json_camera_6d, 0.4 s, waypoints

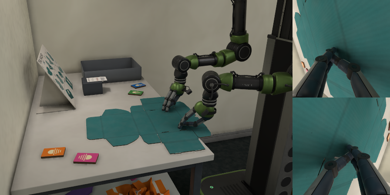R 114 56 1370, -43 89 -14, -52 -37 -77, 0, tips 0 23 139, 12 22 156, -12 22 156. L 176 129 1189, -62 66 42, 75 65 9, 0, tips 0 -21 138, 12 -21 157, -12 -21 157. Base. Camera 1375, 0 -93 -38
{"right": {"position": [0.114, 0.056, 1.370], "rotation": [0.738, 0.256, -0.624, -0.520, -0.373, -0.768], "gripper": 0.000, "thumb": [0.000, 0.023, 0.139], "index": [0.012, 0.022, 0.156], "middle": [-0.012, 0.022, 0.156]}, "left": {"position": [0.176, 0.129, 1.189], "rotation": [0.211, -0.369, 0.905, 0.753, 0.652, 0.090], "gripper": 0.000, "thumb": [0.000, -0.021, 0.138], "index": [0.012, -0.021, 0.157], "middle": [-0.012, -0.021, 0.157]}, "base": [0.000, 0.000, 0.000]}

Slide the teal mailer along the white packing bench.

{"right": {"position": [0.120, 0.060, 1.374], "rotation": [0.743, 0.249, -0.622, -0.527, -0.356, -0.772], "gripper": 0.000, "thumb": [0.000, 0.034, 0.130], "index": [0.012, -0.002, 0.151], "middle": [-0.012, -0.002, 0.151]}, "left": {"position": [0.184, 0.135, 1.191], "rotation": [0.209, -0.373, 0.904, 0.771, 0.632, 0.083], "gripper": 0.000, "thumb": [0.000, -0.033, 0.128], "index": [0.012, 0.008, 0.146], "middle": [-0.012, 0.010, 0.146]}, "base": [0.000, 0.001, 0.000]}
